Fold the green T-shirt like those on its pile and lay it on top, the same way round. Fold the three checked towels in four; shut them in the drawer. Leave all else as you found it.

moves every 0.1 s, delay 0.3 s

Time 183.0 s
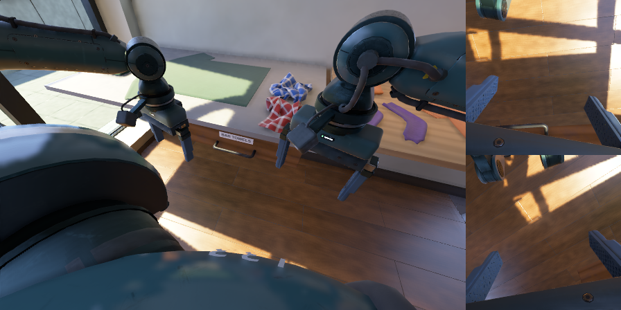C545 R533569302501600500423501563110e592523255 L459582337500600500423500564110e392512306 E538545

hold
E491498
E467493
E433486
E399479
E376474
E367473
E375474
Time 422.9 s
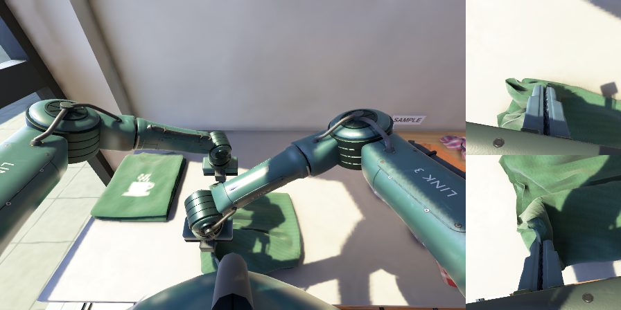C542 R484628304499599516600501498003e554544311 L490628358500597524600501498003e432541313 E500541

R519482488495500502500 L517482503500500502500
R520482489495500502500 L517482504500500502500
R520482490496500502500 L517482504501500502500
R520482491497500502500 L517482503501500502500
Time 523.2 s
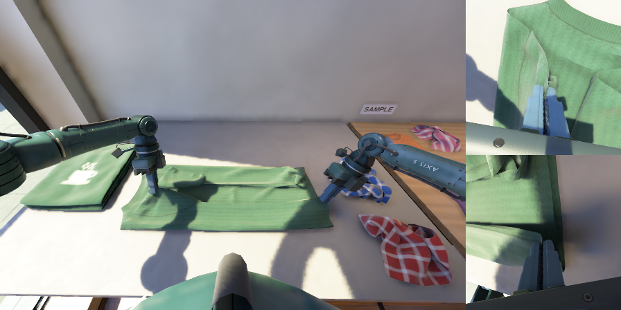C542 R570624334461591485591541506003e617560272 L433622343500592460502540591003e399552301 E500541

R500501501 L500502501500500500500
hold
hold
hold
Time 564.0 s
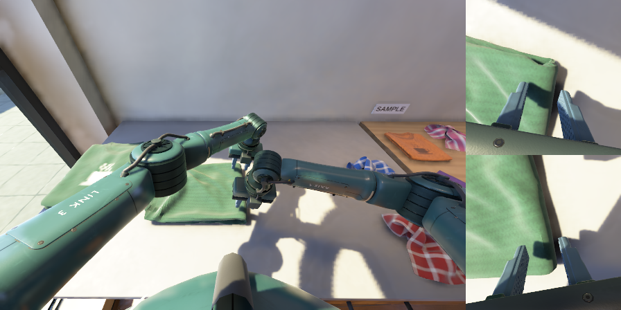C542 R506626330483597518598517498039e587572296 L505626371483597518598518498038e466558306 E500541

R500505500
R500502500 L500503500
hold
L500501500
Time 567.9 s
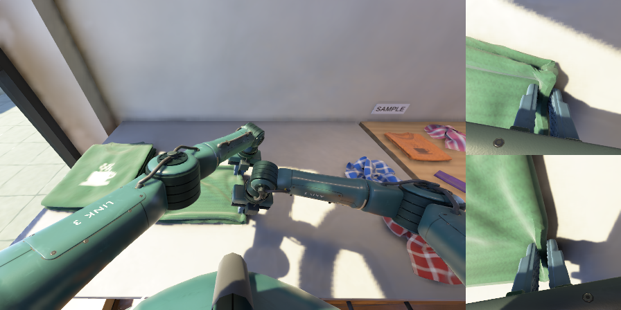C542 R505632330482597518598519498010e587575294 L505632372483597518598518498008e472561303 E500541

hold
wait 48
R500497500 L499495501
R500490500499500499500 L499488501
R498482500 L498479501499500499490
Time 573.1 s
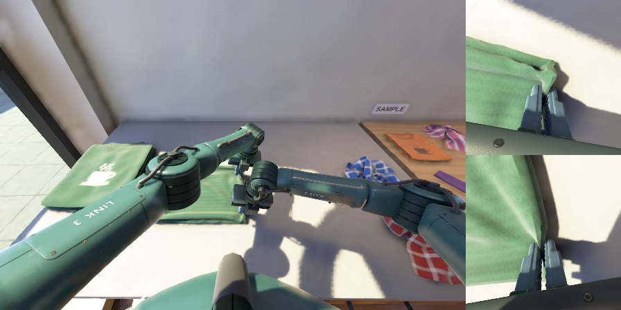C542 R505632330482597518598518498007e587575295 L505632372483597518598518498006e472561303 E500541

R495475499500500498500 L497474500
R493472499 L494471500500500498500
R491472500500499498500 L492472499500499498500
R488473500499499498500 L488472500500499498500
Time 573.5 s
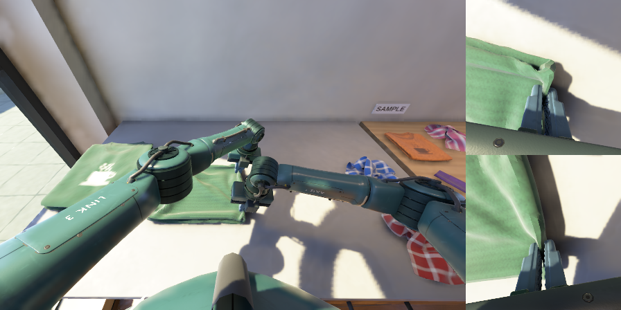C542 R505628330483597517598518498006e586573295 L504628372483597517598517498005e467559305 E500541

R486474500499499497500 L486473500500499498500
R483475500500499498500 L482475500500499498500
R481476500500499498500 L480476500500499498500
R481479500500499498500 L480479499500499498500e473488504
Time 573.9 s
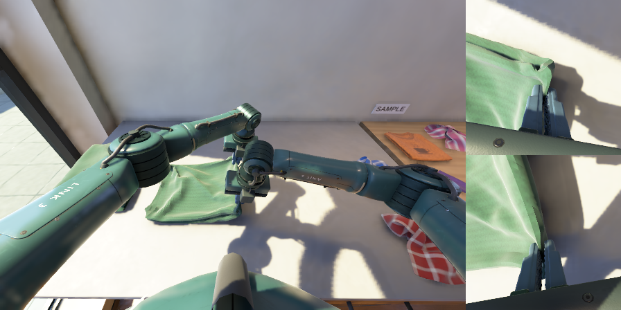C542 R501617330486597517599515499006e582569300 L501616372485597517599515499005e455554310 E500541

R482482500500499498500 L482481499500499498500e475488502
R486487500 L485487500
R490491500 L489491500
R495495500 L495496500
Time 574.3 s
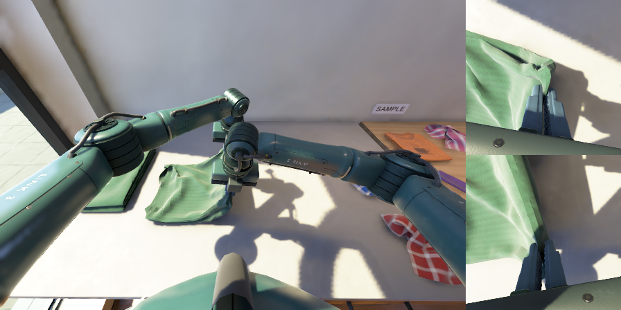C542 R493606330489598517599511501006e572563305 L492605371488598518599512501005e440548313 E500541

L498499500500500499500
L500500500
hold
hold
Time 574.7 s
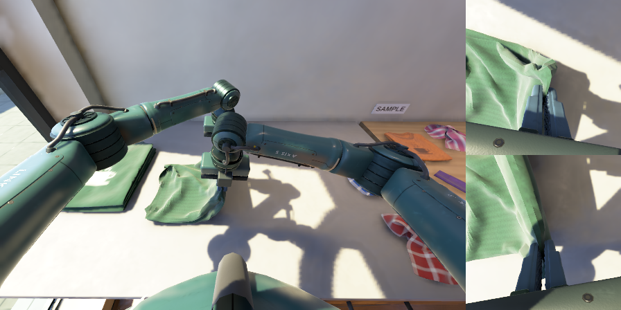C542 R489602330489598517599511501006e569561306 L488602371489598517599511501005e437547313 E500541

hold
R494494500500499499500 L495494500500499500500
R487486500500498498500 L489486500500498499500
R480476500501497497500 L481476500500497498500
R477470500501496497500 L477470499500496497500
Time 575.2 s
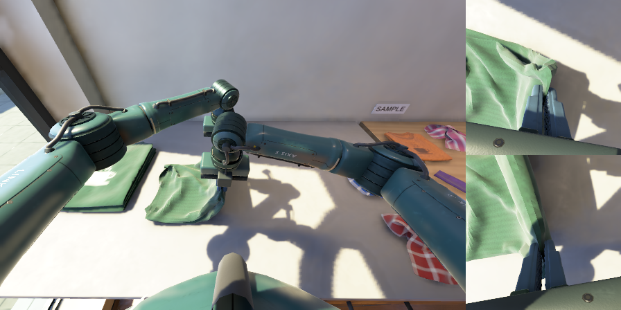C542 R489602330490598517599510501006e568561307 L488602371490598517599510501005e436547313 E500541

R476466500501495497500 L475466500500496497500
R478466500500496497500 L476466499500496497500
R480465500500496498500e478467503 L477465499500496497500
R482465500501496498500e480462502 L477465499501496497500
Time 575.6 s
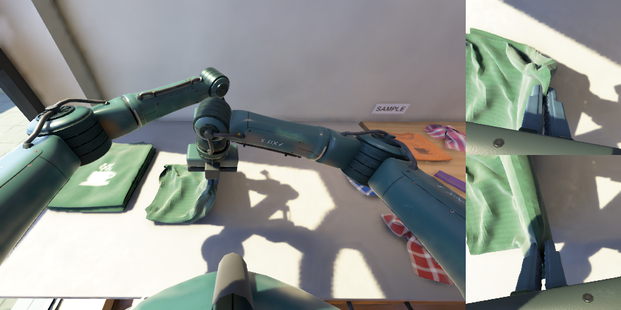C542 R482593330492598517600507505006e560556309 L481593371491598517600508505005e429543312 E500541

R486465500501496497500 L478466498500496497500
R489465500500495497500e485464497 L478465498500495497500
R493463501501493496500e488460495 L478463499501493496500e484481494
R496462501502491495500e490458493 L478461498502491496500
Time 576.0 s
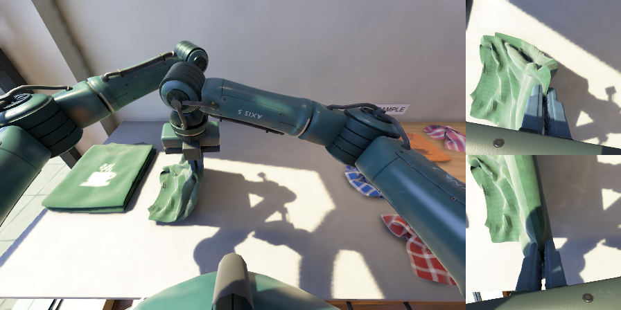C542 R473579330495598517599503511006e550543311 L471579371495598517599503511005e420538311 E500541

R497459501502488494500e490456490 L478459498502489495500
R497458503502487494500e489459487 L479459498502488494500
R498458504502487494500e488461485 L479458498502487494500
R499461504502488494500e489463483 L481461497502487494500
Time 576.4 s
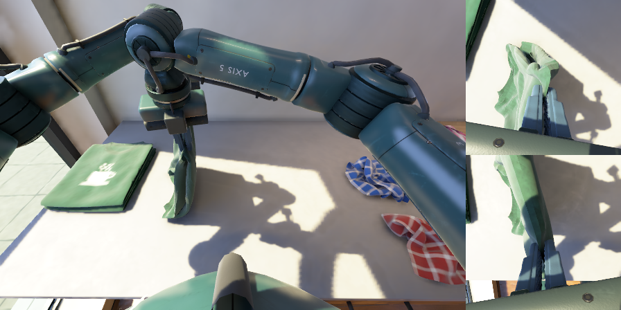C542 R470564330499598518598497521006e544527309 L462563371498598518598498521005e413531308 E500541

R499466506503487494500e489468484 L483466498502487494500
R500473506503487494500e490479487 L486473498502487494500
R501479508504486495500 L488479499503486495500
R503483509504486495500 L490484499504485496500
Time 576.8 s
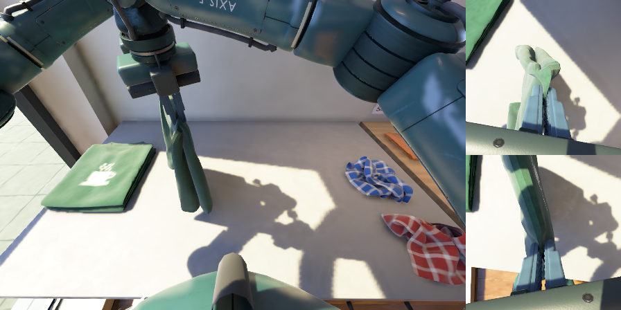C542 R469546331504598521592488538006e539510303 L453546370504598521592488538005e408524305 E500541

R505486511505486495500 L491486499504485496500
R507488512505485496500 L491487499505485495500
R508488514505485496500 L491488499505485495500
R509489515505485496500 L492490500505485496500
